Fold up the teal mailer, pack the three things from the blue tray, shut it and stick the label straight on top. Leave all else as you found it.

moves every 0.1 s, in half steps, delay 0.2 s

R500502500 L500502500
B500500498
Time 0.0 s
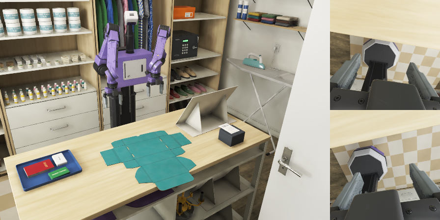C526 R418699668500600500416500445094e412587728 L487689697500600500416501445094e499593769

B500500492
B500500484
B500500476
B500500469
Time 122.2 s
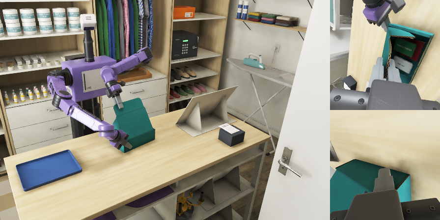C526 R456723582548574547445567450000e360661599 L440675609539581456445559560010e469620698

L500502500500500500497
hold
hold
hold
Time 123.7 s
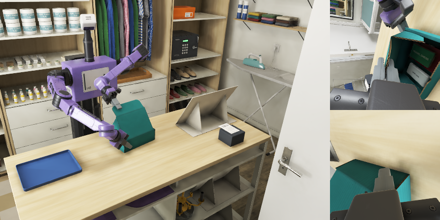C526 R456723582549574546445567450000e360661599 L437678611560544433470590532007e462615696

L509530498444498446500e426560429
L510528494443498448500e462596432
L508530492448500453518e496620443
L509534490472500474500e514588469
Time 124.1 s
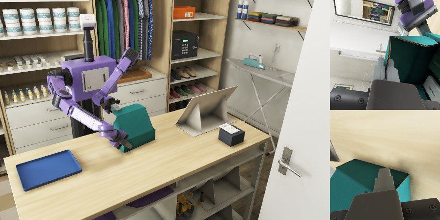C526 R455722582549574546445567450000e360661599 L437682612568498426501600498007e447619685

L509540490499500498528e521544491
L508544494521500516500e523502508
L503548497530500527500e525484515
L498542499535500530500e530474520
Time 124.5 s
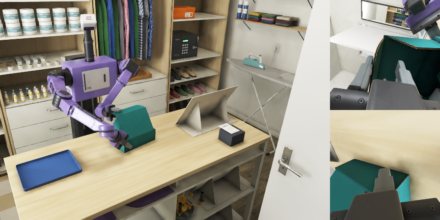C526 R456723582548574546445567450000e360661599 L439687610566479428514598484047e447635678

L498536499537500533500
L500532500538500535500
L501530498536500534500
L501520498526500526500
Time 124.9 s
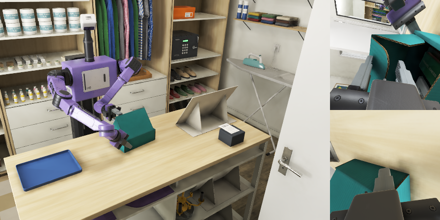C526 R456723582549574546445567450000e360661599 L438693611568504426497600503047e451633680

L500512500517500515500
L494496507514500510500
L486482515517500515500
L474462528525500523500e533462540
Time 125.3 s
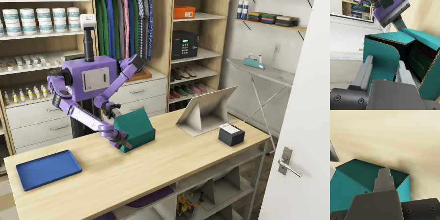C526 R456723582549574546445567450000e360661599 L438695611565523428484597517047e456629684

L466448536533500531500e544458551
L465436538543500540500e554464560
L474432528552500547508e555476558
L498434499555500550500e557498550
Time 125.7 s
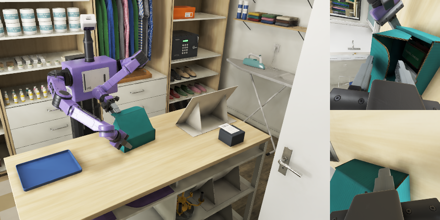C526 R456723582548574547445567450000e360661599 L434688616561543433471590532046e461624689

L527440470553502549500e546516531
L547454446548502546500e530530510
L555472440543500542500e513532491
L541508455531500531500e503534482
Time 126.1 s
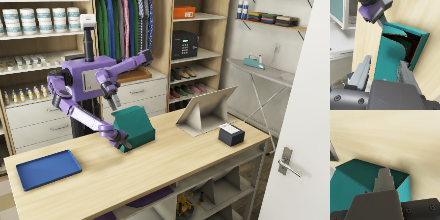C526 R455723582548574546445567450000e360661599 L434677615544577453448564557054e470623697

L523540475520500520496e503534482
L506552491
L502546499503500503500
L502538501
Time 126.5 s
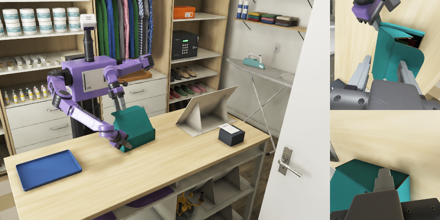C526 R456723582548574547445567450000e360661599 L441679608528591469439542567050e472629695

L501536498500500500496
L502538499
L502542499500500500496
L502544499498500499500e505520497
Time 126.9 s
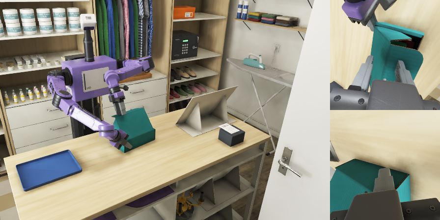C526 R456723582549574546445567450000e360661599 L441685608528591470438541567046e473633694

L502546499497500497496
L500546500491500494500
L499548502489500489500
L497550505487500486500
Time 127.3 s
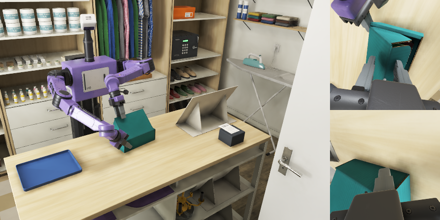C526 R456723582549574546445567450000e360661599 L441691608528591469439541567039e474636693

L496548507487498486500e502510499
L494548507487498486500
L494546507487498488504
L494548507490500491500
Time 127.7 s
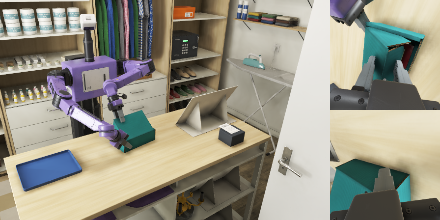C526 R456723582549574546445567450000e360661599 L439698609534586463442550564039e474638693

L494542507493500494500
L497532505
hold
L502510499
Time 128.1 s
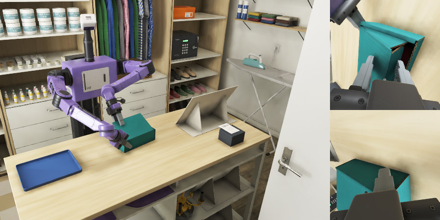C526 R456723582549574546445567450000e360661599 L438705611538582458445557561044e474640692

hold
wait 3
L500506508511500511512
L495508517520502520500e513506512
L493512519518502517500e512508509
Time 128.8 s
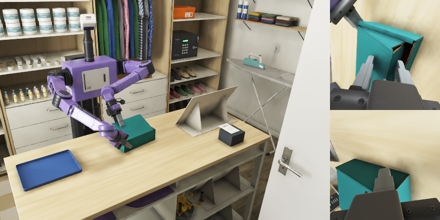C526 R456723582549574546445567450000e360661599 L438706611539582457445557560044e473640692

R499500498 L494518515508502508500e505506503
R492486490 L493528511e501508498
R481470476 L494532509500500500500e501510498
R467446460 L494534507
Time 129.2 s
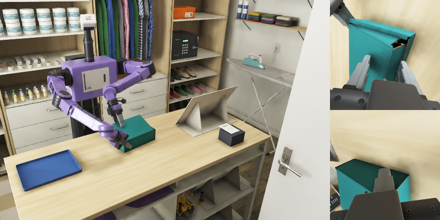C526 R456723582548574547445567450000e360661599 L437708613531588465441547566057e475642693

R451428450499500502500 L494538507
R427422456494500509500 L497544505
R407428477488500515500e403430474 L500530500
R385442511482500522500 L500518500
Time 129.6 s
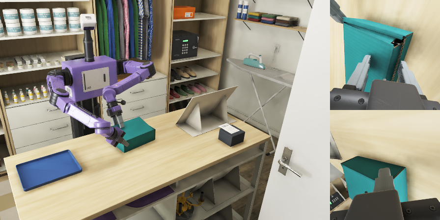C526 R450714576549574546445567450000e356657597 L436712615531588465442547566056e475644692

R374456537478502527500 L498514501
R370468553476502529500 L498512501
R371474557475502531500e382432514 L499512502
R371474557473502530500e391442523
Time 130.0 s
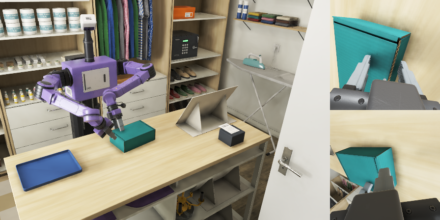C526 R432703575540583538438555445000e337644594 L436716614531588464441548566057e475645692

R371474557473502532500e395456528
R370472555473502532500
R372472555475502533500
R375472552475502531500
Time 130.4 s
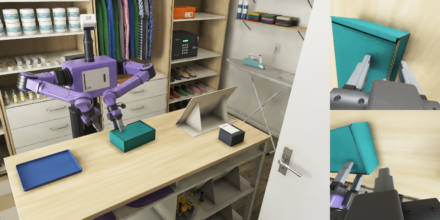C526 R410697585526594523429534439000e317634597 L436717615531588464441548566057e475646692

R383474550476502529500
R402480540479500525500e438502529
R428486531484500521500
R458494518
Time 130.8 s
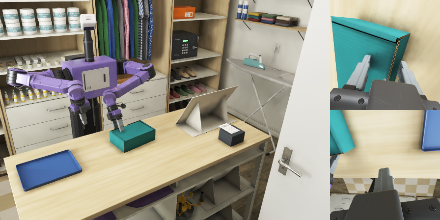C526 R388692594509599507424512437000e300631603 L436717615531588464441548566057e475646692

R481498508 L500506500
hold
hold
hold
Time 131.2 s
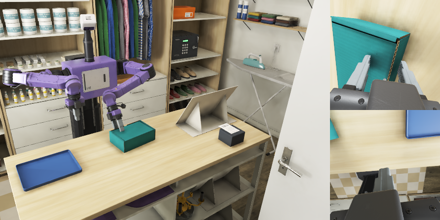C526 R378690598501600500423501436000e294633606 L436717615531588464441548566057e475646692

L497486503
L496462509501498502500e504474509
L501430521501492504500e514458524
L510412540499482510500e524444542
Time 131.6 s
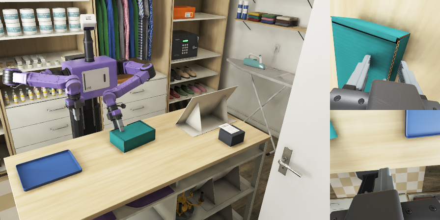C526 R378690598501600500423500436000e294632606 L436716615531588464441548566056e475645692

L534424569499466520500e544446569
L558448594498448531500e559456596
L577470609499436535500e566470617
L583478615500430537500e561478628
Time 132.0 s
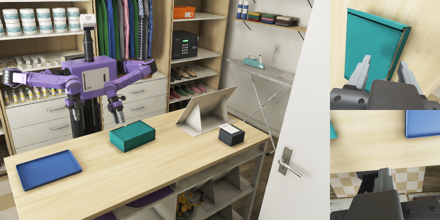C526 R378690598501600500423501436000e294632606 L437703621529590467433544559056e479638698

L583480617503428536500e552482634
L580480618505426535500e540486637
L580482618506424531500e530494638
L580482618509424529500e519502638
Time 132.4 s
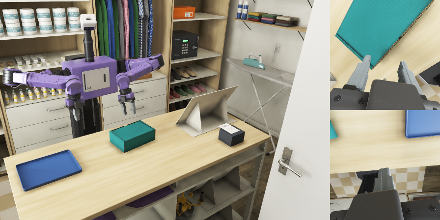C526 R378690598500600500423500436000e294632606 L451698640521595476408527527056e490634720

L581482617511424528500e508508633
L581480617512426526500e499514630
L578482614515426523500e491518620
L573482608516430519500e486522606
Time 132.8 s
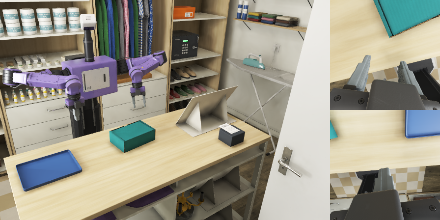C526 R378690598501600500423501436000e294632606 L466694661511598486402509483056e495635744

L559486588515442514500
L547490566511456511500
L527496538509474506500
hold
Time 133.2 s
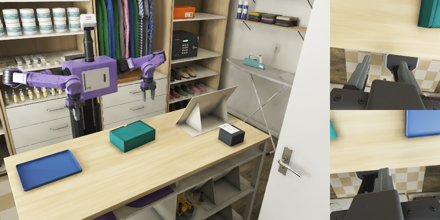C526 R378690598501600500423500436000e294632606 L478690679502600496416500445056e493639764

L503502505
hold
hold
hold
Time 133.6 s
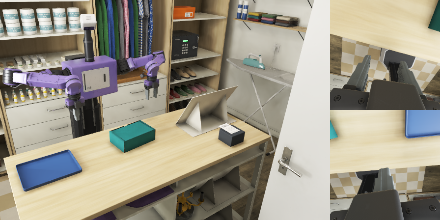C526 R378690598500600500423500436000e294632606 L482690684500600500423499436056e492641768

B498500505
B495500514
B491500524
B487500534
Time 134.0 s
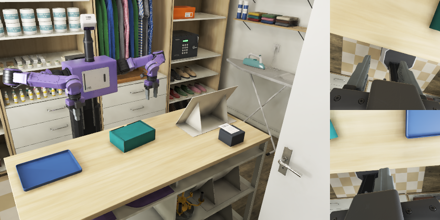C526 R379690598500600500424500435000e295632606 L482690685500600500424500435056e492640768

L501502504 B483499543
R501502502 B480499552
R501502502 L499502504 B477499559
B475498565
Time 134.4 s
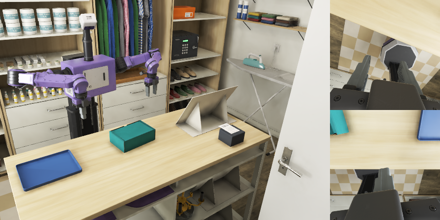C526 R388690605500600500431500428000e302632604 L481690702500600500431500428056e483640783

B472498572
L499502502 B470498576
R499502502 B469498579
B469497582
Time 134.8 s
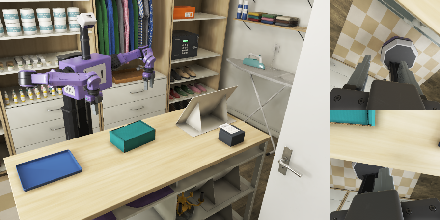C526 R402690619500600500447500416000e318632601 L474690733500600500447500416056e461641812

B468497583
L500502500 B467497582
B468497580
B469498578
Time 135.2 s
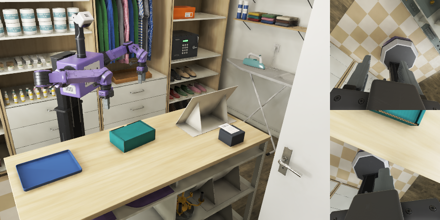C526 R415690640500600500469500405000e338632602 L457690768500600500469500405056e426641841

B471498573
B473498569
B475498565
B477498557
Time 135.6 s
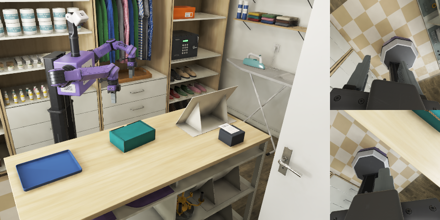C526 R422690662500600500491500400000e355632607 L433690796500600500491500400056e386641861

R501502498 B481499549
B484499540
L503504497 B488499532
R501504496 B491499523
